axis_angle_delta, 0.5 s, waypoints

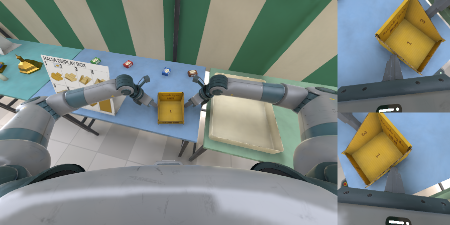R 519 -116 57, 22 38 -90, 69 -71 -14, 0. L 521 81 58, 21 -39 -90, -71 -70 14, 0. Base. Head -1 59. Camera 122 -1 645, 51 0 -86, -1 -100 0

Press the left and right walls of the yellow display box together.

right position: 0.0 0.1 0.2; rotation: 0.77 0.30 0.56 0.3; gripper: 0.0
left position: 0.0 -0.1 0.2; rotation: -0.65 0.15 -0.75 0.3; gripper: 0.0
base: 0.0 0.0 0.0
